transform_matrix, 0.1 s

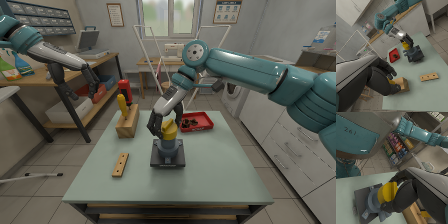R 474 2 1020, 0 -1 -100, -55 84 -1, 51, tips 14 10 124, 25 76 125, 6 77 125. L 516 251 1122, 0 0 -100, -42 91 0, 25, tips 15 -27 125, 24 -67 125, 6 -66 125. Base. Head 0 35. Camera 197 0 1282, 82 0 -57, 0 -100 0
right matrix: -0.835 -0.550 0.004 0.474 -0.550 0.835 -0.009 0.002 0.002 -0.009 -1.000 1.020; gripper: 0.051; thumb: 0.014 0.010 0.124; index: 0.025 0.076 0.125; middle: 0.006 0.077 0.125
left matrix: -0.907 -0.422 0.002 0.516 -0.422 0.907 0.000 0.251 -0.001 -0.001 -1.000 1.122; gripper: 0.025; thumb: 0.015 -0.027 0.125; index: 0.024 -0.067 0.125; middle: 0.006 -0.066 0.125
base: 0.000 0.000 0.000
head: -0.001 0.612

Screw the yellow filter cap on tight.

right matrix: -0.994 -0.111 0.001 0.475 -0.111 0.994 -0.001 0.001 -0.001 -0.001 -1.000 1.020; gripper: 0.036; thumb: 0.018 0.050 0.115; index: 0.022 0.054 0.120; middle: 0.006 0.055 0.118
left matrix: -0.907 -0.422 0.003 0.516 -0.422 0.907 0.000 0.251 -0.002 -0.001 -1.000 1.123; index: 0.024 -0.066 0.126
